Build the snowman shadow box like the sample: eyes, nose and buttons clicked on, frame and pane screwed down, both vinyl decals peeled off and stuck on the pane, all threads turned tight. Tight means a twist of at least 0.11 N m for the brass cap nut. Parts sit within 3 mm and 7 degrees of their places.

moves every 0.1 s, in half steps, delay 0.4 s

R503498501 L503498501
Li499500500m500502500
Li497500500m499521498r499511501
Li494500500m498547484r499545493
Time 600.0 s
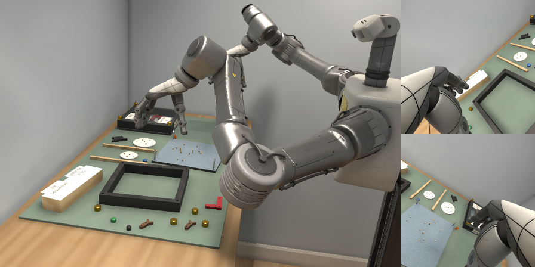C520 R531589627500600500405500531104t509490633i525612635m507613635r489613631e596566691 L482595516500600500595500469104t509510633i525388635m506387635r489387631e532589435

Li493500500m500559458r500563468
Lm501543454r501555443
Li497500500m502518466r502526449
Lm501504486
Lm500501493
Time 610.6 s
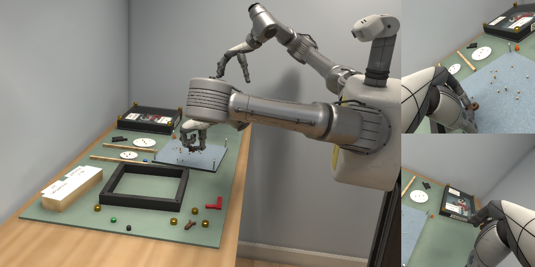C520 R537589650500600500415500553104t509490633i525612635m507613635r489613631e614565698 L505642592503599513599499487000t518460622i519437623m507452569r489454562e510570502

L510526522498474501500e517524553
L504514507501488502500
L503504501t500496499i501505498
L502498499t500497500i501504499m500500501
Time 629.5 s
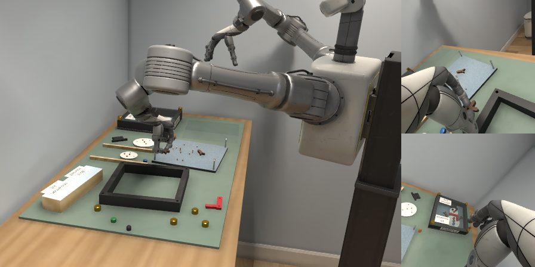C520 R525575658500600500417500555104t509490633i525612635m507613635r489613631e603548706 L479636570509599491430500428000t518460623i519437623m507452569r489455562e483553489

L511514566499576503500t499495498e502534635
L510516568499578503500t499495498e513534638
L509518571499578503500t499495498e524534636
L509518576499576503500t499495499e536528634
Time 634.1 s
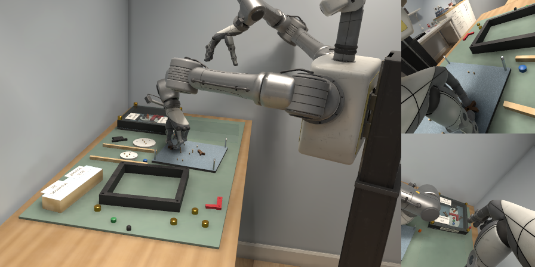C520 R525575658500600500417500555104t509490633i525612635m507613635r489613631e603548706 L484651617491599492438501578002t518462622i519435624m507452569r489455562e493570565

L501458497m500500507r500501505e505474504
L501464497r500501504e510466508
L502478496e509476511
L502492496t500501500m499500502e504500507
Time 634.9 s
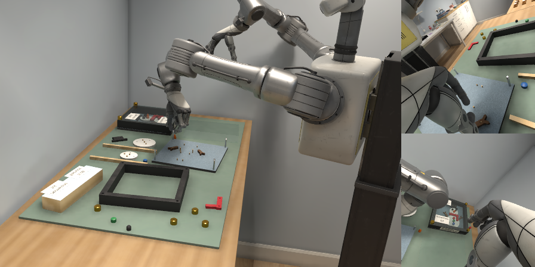C520 R525575658500600500417500555104t509490633i525612635m507613635r489613631e603548706 L484636617491599492438501578006t517465622i518433624m507453579r489457571e494558565

B499505511
B498513526
B496521542
B494527555
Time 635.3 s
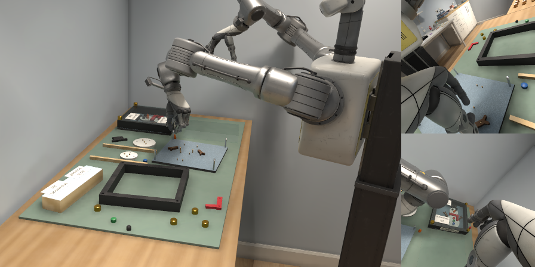C520 R525575658500600500417500555104t509490633i525612635m507613635r489613631e603548706 L484636617491599492438501578006t517466622i518433624m506453580r489457571e494558564

B493531563
B493532564
B494530560
B495525552
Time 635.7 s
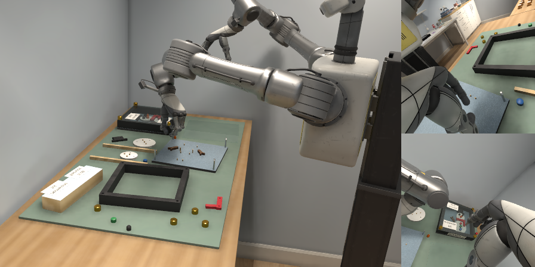C520 R514575643500600499412500547104t509490633i525612635m507613635r489613631e582548694 L477636597492599490430501572006t517466622i518433624m506453580r489457571e491558540

B496518539
B498511523
hold
hold
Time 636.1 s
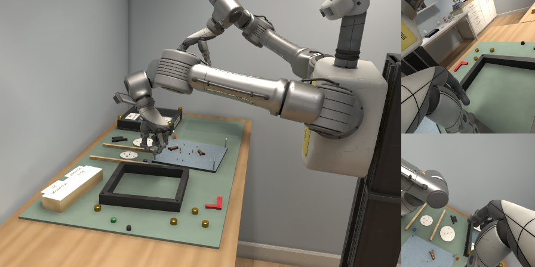C520 R495575606500600500405500530104t509490633i525612635m507613635r489613631e554548672 L468636555494599490418501557006t517466622i518433624m506453580r489457571e492558505

hold
hold
hold
L501498495
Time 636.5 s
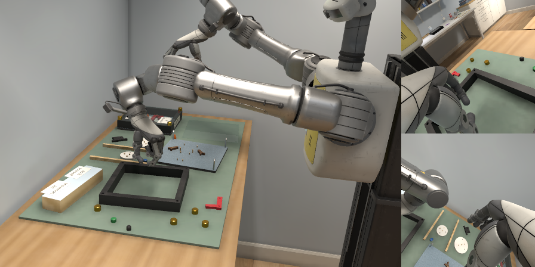C520 R491575595500600500403500524104t509490633i525612635m507613635r489613631e549548667 L467636542494599490415501553006t517466622i518433624m506453580r489457571e494558497

hold
hold
hold
Ri499500500m500495500r500499500
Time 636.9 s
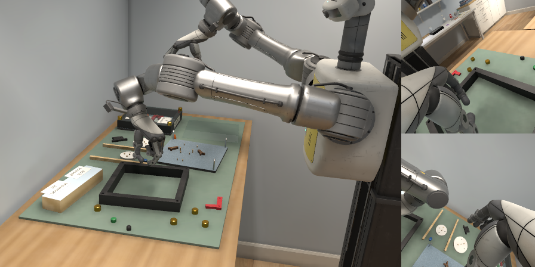C520 R492575596500600500403500524104t509490633i525612635m507613635r489613631e549548667 L467636543494599489415501553006t517466622i518433624m506453580r489457571e493558497

Ri496500500m499469495r499481501
Ri493500500m499443473r499449488
Ri493500499m500444454r500434456
Rm501467453r501452446
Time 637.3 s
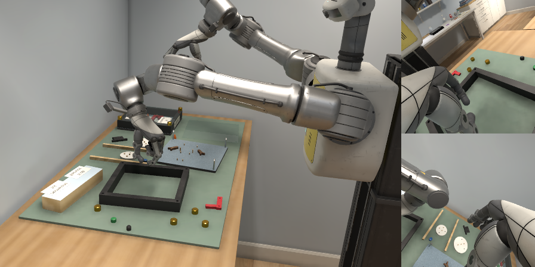C520 R492575596500600500403500524104t509490633i525612635m507613635r489613631e549548667 L467636543494599489415501553006t517466622i518433624m506453580r489457571e493558497

Rm500489471r502481458
Rm501498489r501497482
Rm500500496r501499493
R501498497t500503501i499501500r500501495 L502498496500496500500
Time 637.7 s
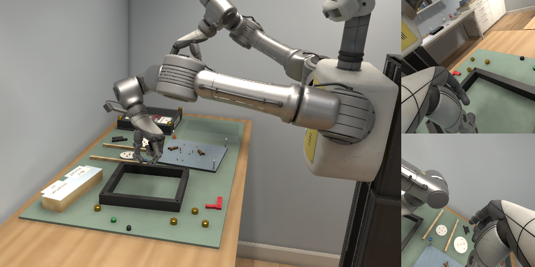C520 R492575596500600500403500524075t509490633i518609635m505552600r488550605e549548667 L467636543494599489415501553006t517466622i518433624m506453580r489457571e493558497

R488506507500502500500t501507501i500498500m500500499 L497494488502470499500
R474516520500506500500t502510501i500494500 L492492479504440500500
R461530528498510501500t502511500i500491500 L491490477504426500500e494498450
R454544532498514501500t502509500i500490500 L492488479506422499500e494490446
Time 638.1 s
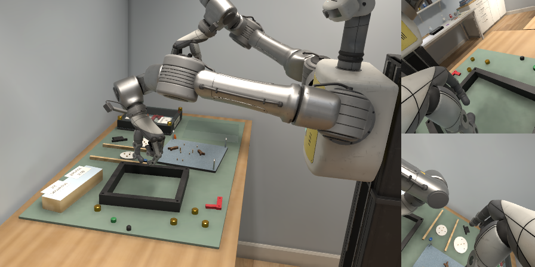C520 R492575596500600500403500524071t509490633i517608636m506547581r489542574e549548667 L467636543494599489415501552006t517466622i518433624m506453580r489457571e493558497

R448562542498520504500t502509498i500490497 L494486482507420500500e495488429
R443576545498526504500t502509494i500490493 L496488481505420501500e497486423
R441584546498528504500t503510491i500490490 L496488481505422501500e500496412
R438590545498530504500t503510490i500491491 L496488481505422501500e505500402
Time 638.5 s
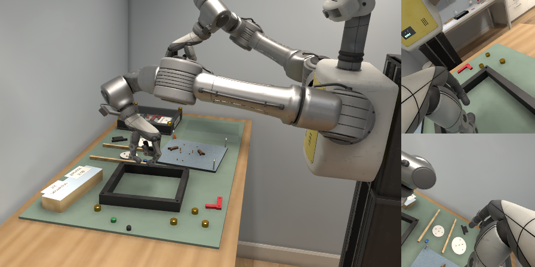C520 R484581601500600499405500530056t511502634i516600636m506547580r489543572e549552668 L466635539499599490401500510006t517466622i518433624m506453580r489457571e492557486

R440594544497534506500t502510493i500496495 L495488480506422503500e512486405
R441594546497536506500t501503497i500496498 L495488480505420504500e520468414
R443594545499534505500t500500499i500496499 L497488483505422504500e526460422
R441594546499534505500 L497486483505422504500e529452435
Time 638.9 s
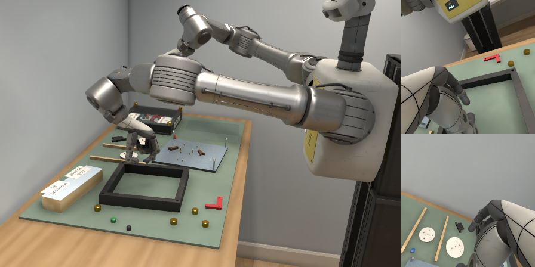C520 R471598611498600497412500548036t513514627i517586627m506547580r489543572e548562669 L464633536503600494412499452006t517466622i518433624m506453580r489457571e492554466

R440592544500532507500t500501500 L497486479503422505500e534436450
R440590544500530507500t500503500 L496488477503428505500e534428471
R443582545499528505500t500501501i500498500 L497492483503454505500e522452490
R446570543499524505500t500507499i501491497m500500498r500500498 L500496493502482503500
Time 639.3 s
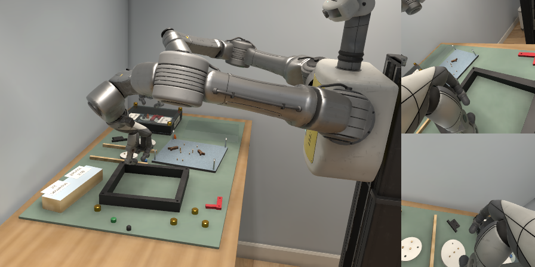C520 R458619621495600495427500569028t514519622i517580624m506547580r489543572e543573665 L463631533502600498454499411006t517466622i518433624m506453580r489457571e498544449

R451556535500518504500t500501500i500501500m501500500r500500499
R457542530500512504500t500503499i500499500m501500500 L502498499
R466526525500510504500t500499500i499505502m500500501r500500501 L503498498500502500500
R474516520502508503500t500499500
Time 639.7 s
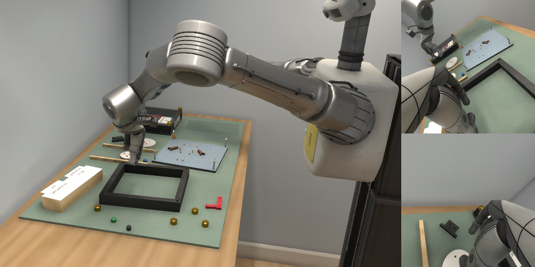C520 R444638632491599495444499583026t515521623i517578623m506547580r489543572e537583659 L462629530500600500496500400006t517466622i518433624m506453580r489457571e503532445

R485506511
Ri500501500 L502498499
hold
hold
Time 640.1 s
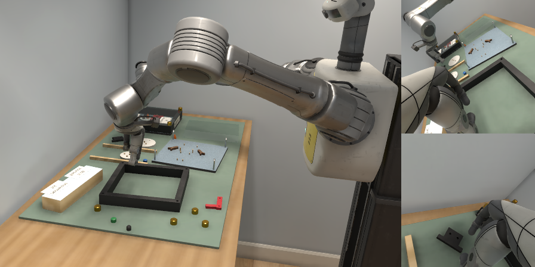C520 R435647638489599496452499588023t515523622i517577624m507547580r489543571e533586654 L462629529500600500496500400006t517466622i518433624m506453580r489457571e503533445

hold
hold
R501496497
R500496496 L503500501
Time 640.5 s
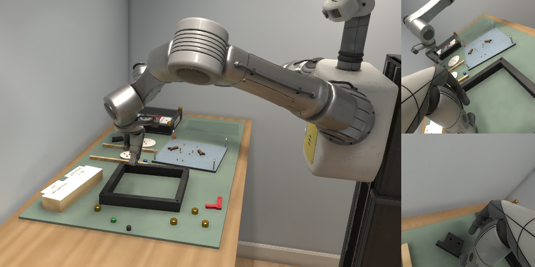C520 R434648639488599497453497588024t515522622i517579624m507547580r489544571e533586653 L462629529500600500496500400006t517466622i518433624m506453580r489457571e503533445

hold
hold
hold
R485516495
R469532490
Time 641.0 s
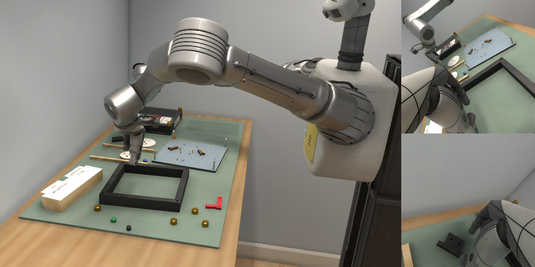C520 R433647639488599497453497588024t515522622i517579624m507547580r489544571e532586653 L462629530500600500496500400006t517466622i518433624m506453580r489457571e503533445

R476532491
R494522497
R503512501
R503504501
hold
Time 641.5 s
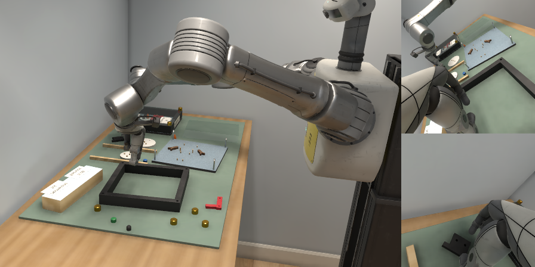C520 R429652638489599496453498588024t515522622i517579624m507547580r489544571e529589648 L462629530500600500496500400006t517466622i518433624m506453580r489457571e503533445

R502500499
hold
hold
Rt500502500i500498500
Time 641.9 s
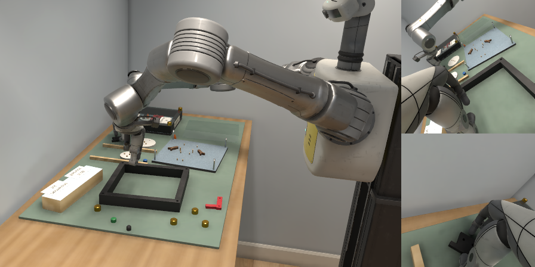C520 R429655638488599497453497588024t515522622i517579624m507547580r489544571e529590648 L462629530500600500496500400006t517466622i518433624m506453580r489457571e503533445

Rt501505500i501495500
Ri501495500
Rt501505500i501495500
Rt501505500i501495500
Rt500501500i500495500
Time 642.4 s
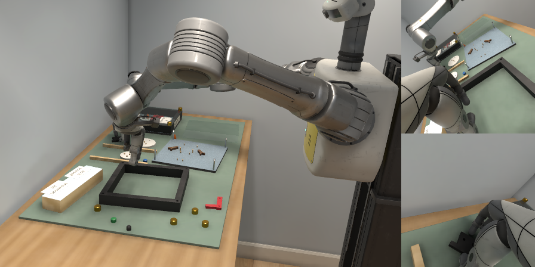C520 R429655638488599497453497588022t515524622i517577624m507547580r489544571e529590648 L462629530500600500496500400006t517466622i518433624m506453580r489457571e503533445

Rt500502499i500497498r500500499
Rt500504499i500496498m500500497r500500497
Rt500505499
Rt501507499i501495499m500500496r500500497
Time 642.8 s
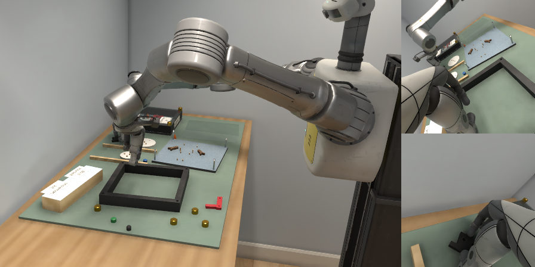C520 R429655638488599497453497588016t516528622i518572624m507547580r489544571e529590648 L462629530500600500496500400006t517466622i518433624m506453580r489457571e503533445

Ri501494498m500500497r500500497
Rt500508498i501493498m500500497r500500497
Rt500509498i501492497m500500497r500500497
R502498499t500510498i501491497m500500497r500501497
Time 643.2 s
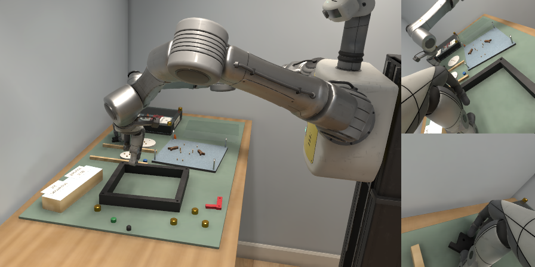C520 R429655638488599497453497588016t516528622i518572623m507547577r489544568e529590648 L462629530500600500496500400006t517466622i518433624m506453580r489457571e503533445

R503492498
R505486497t501510498m500500497r500501497
R509480495500506500500t501509497m500500497
R514476492500516500500
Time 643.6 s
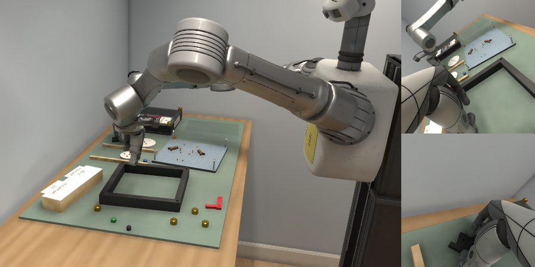C520 R429655638488599497453497588015t516528622i518572624m507547573r489544565e529590648 L462629530500600500496500400006t517466622i518433624m506453580r489457571e503533445

R524472481500534500500t501509497m500501498r500501498
R537470472500552500500t501509497m500501498
R546474464500566500500t501509497i502490496r500502499
R550478459499576498500t500509497m500501499e455470438
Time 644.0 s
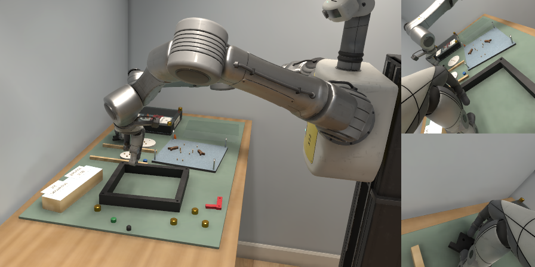C520 R430652637488599497458497591015t516529622i517572624m507547570r489545562e528588648 L462629530500600500496500400006t517466622i518433624m506453580r489457571e503533445

R551484461501582497500t500509497e451454429
R549484465501582497500t500509498e455458427
R547488466499582498500t500509498e460470428
R545488467499584498500t500509498e465478428
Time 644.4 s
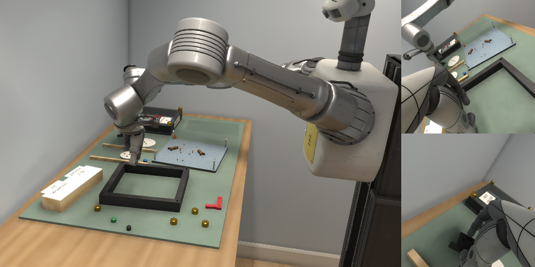C520 R439647630487599502504498600016t516529622i518572624m507548568r489547560e523584641 L462629530500600500496500400006t517466622i518433624m506453580r489457571e503533445

R544490468499584498500t500509497e470486432
R542492469499582498500t500509497e478492443
R540494470499582498500t500509497e484502453
R541494471499582498500t500509498e493506472
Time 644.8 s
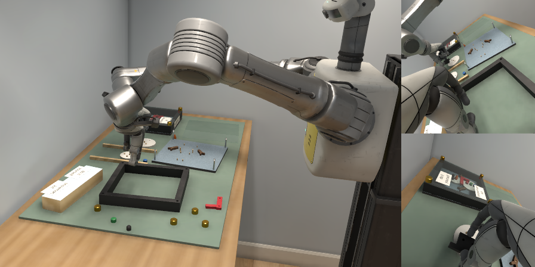C520 R449644623491599510562498579016t516528623i518572624m507549568r489547560e516576628 L462629530500600500496500400006t517466622i518433624m506453580r489457571e503533445

R541494471497582499500t500509498e499506494
R542496473497582499500t500509498
R544498472497582499500t500509497
R544500472497584499500t500509497
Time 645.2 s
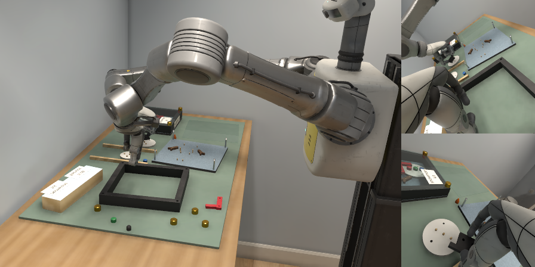C520 R458643616498599513596498527016t516528622i518572624m507549568r489547560e513574621 L462629530500600500496500400006t517466622i518433624m506453580r489457571e503533445

R544500472497584499500t500509497
R544502472496582500500t500509498
R546502471496582500500t500509498
R547502470497584499500t500509498
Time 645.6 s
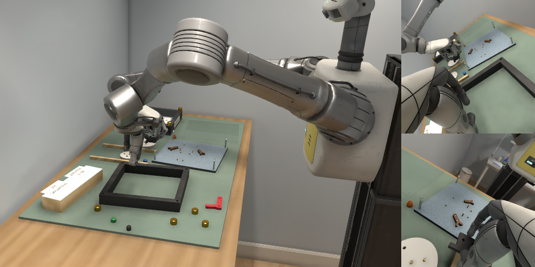C520 R467643610506599512594499466016t516528622i518572624m507549568r489547560e517577631 L462629530500600500496500400006t517466622i518433624m506453580r489457571e503533445

R548502467497584499500t500510497i501491497
R552504465496584500500t500510497
R553508464496582500500t500510497
R553512464496578500500t500509497e580496567
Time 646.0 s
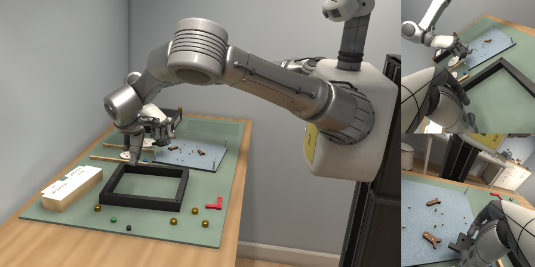C520 R477644603511599507557499418016t516528623i518572624m507549568r489547560e530581651 L462629530500600500496500400006t517466622i518433624m506453580r489457571e503533445

R546516468497566502500t500509497 L502498499
R535520477497550502500t500509497
R520514486496528500500t500509497
R506506494497510499500t500509497
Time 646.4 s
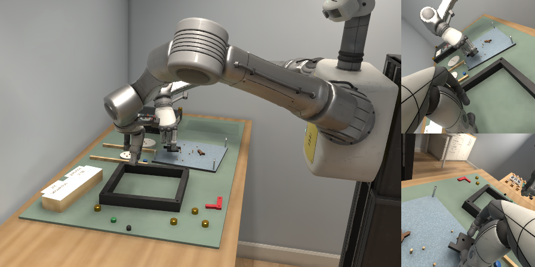C520 R488646596512599499500499400016t516529622i518572624m507549568r489547560e547581668 L462629530500600500496500400006t517466622i518433624m506453580r489457571e503533445

Rt500509497
Rt500509498
Rt500509498
Rt500509498
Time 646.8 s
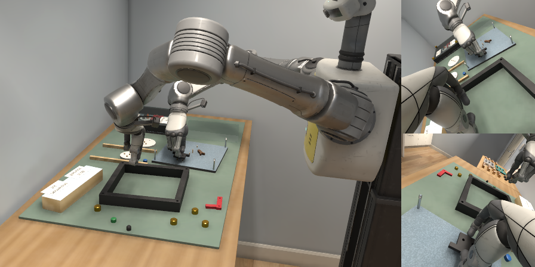C520 R492649592511599494476497403016t516529622i518572624m507549568r489547560e553580672 L462629530500600500496500400006t517466622i518433624m506453580r489457571e503533445

R502500499t500509497
R503502501500502500500t500509497
R504504500500504500500t500509497
R504504500t500509497
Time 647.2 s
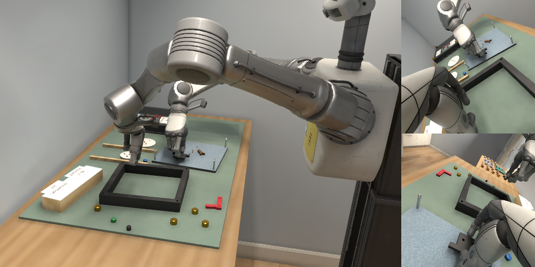C520 R492649592511599494476497403016t516529622i518572624m507549568r489547560e554580672 L462629530500600500496500400006t517466622i518433624m506453580r489457571e503533446

R503504501t500509497
R502504499t500509497
R501504497t500509498
R502506499t500509498
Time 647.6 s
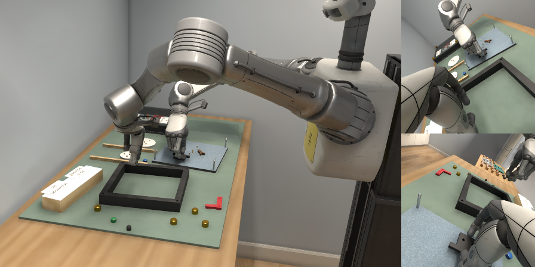C520 R493650593511599494475497403016t516529622i518572624m507549568r489547560e554581673 L462629530500600500496500400006t517466622i518433624m506453580r489457571e503533445

R502506499t500510498
R501504497t500510497
Rt500510497
Rt500510497
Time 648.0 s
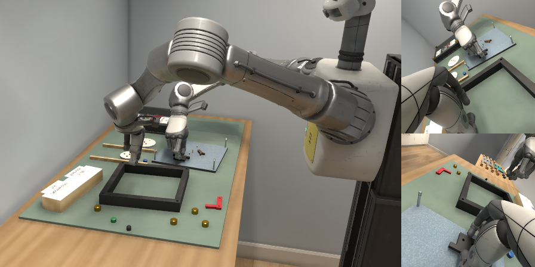C520 R492652593511599494475497403016t516528622i518572624m507549568r489547560e554581673 L462629530500600500496500400006t517466622i518433624m506453580r489457571e503533446

Rt500510498
Rt500507498i501493497
Rt500502499i500498499
R502496499t500499500i500501500
R502494499
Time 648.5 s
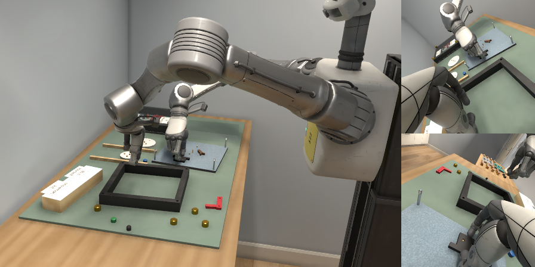C520 R492652593511599494474497403016t516528622i518572624m507549568r489547560e554582673 L462629530500600500496500400006t517466622i518433624m506453580r489457571e503533446

R502492499t500499500i500502500
R502486499t500497500i500504500m500499503r500499503
R502478499i499504500m500499506r500499505
R503464498m500499506r500499506
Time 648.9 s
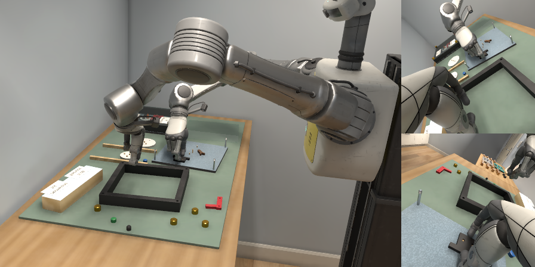C520 R492652593511599494475497403017t516528622i518572624m507549568r489547560e554582673 L462629530500600500496500400006t517466622i518433624m506453580r489457571e503533445

R503454498m500500507r500499506
R502454499m500500506r500499505
R502460499m500499505r500498504
R502466499m500499503
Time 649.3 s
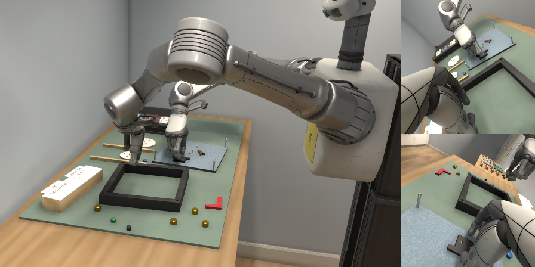C520 R492649593511599494475497403021t516525622i517576624m507548572r489546564e554579673 L462629530500600500496500400006t517466622i518433624m506453580r489457571e503533445

R501468497
R501480497m500500501r500500501
R502492499
hold
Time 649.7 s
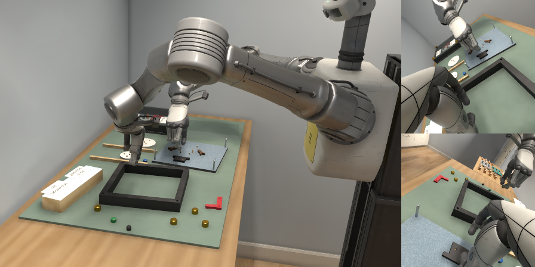C520 R493640593511599494475497403021t515525622i517577624m507547579r489544570e555574674 L462629530500600500496500400006t517466622i518433624m506453580r489457571e503533445

hold
hold
hold
B500499496
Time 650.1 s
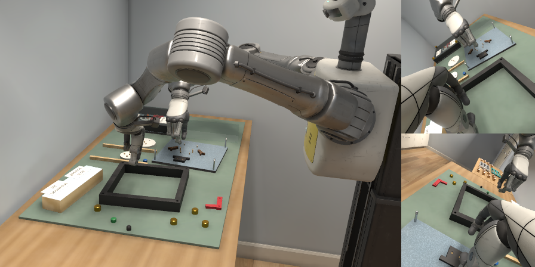C520 R492636593511599494475497403021t515525622i517577624m507547580r489544571e555573674 L462629530500600500496500400006t517466622i518433624m506453580r489457571e503533445

B501496484
B501492467
B501489452
B502487441
B502485436
B502485437
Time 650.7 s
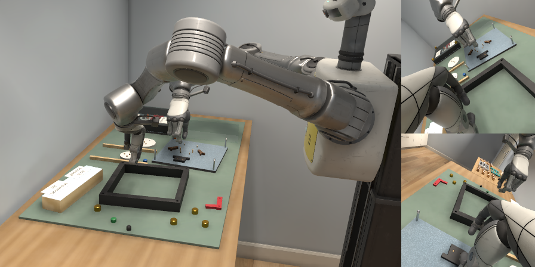C520 R494636597511599494471498404021t515525622i517577624m507547580r489544571e562573679 L462629535500600501492501400006t517466622i518433624m506453580r489457571e499533453

B502486442
B501489453
B501493468
B500497485
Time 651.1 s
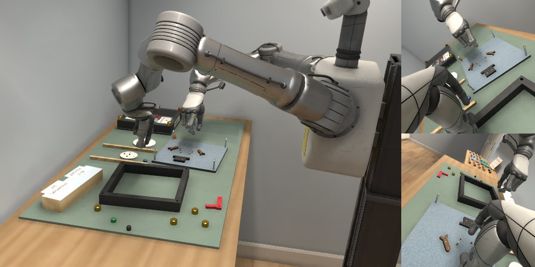C520 R509636626510599492454497411021t515525622i517577624m507547580r489544571e592573693 L466629571500600500474500403006t517466622i518433624m506453580r489457571e487533483

hold
hold
hold
R503500501
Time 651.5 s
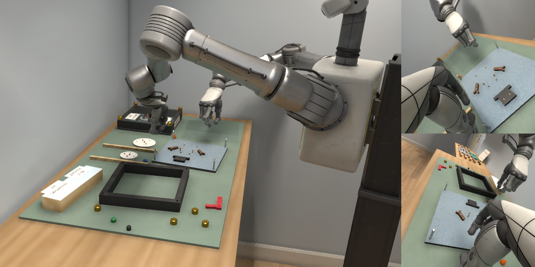C520 R523636643508599490444497418021t515525622i517577624m507547580r489544571e609573698 L473629594500600500462500407006t517466622i518433624m506453580r489457571e483533500

hold
hold
hold
hold
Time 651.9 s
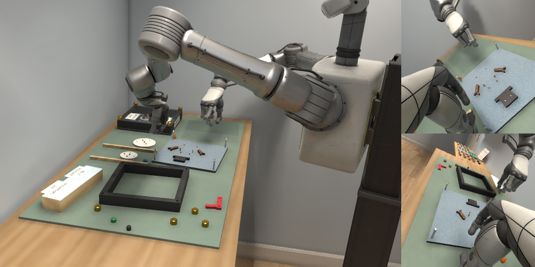C520 R522636642509599491444497417021t515525622i517577624m507547580r489544571e609573698 L472629593500600500462500407006t517466622i518433624m506453580r489457571e483533500

Lt499502502i499497503
Lt497512509i498484510
Lt494528513i497468512
Lt493538509i498465508
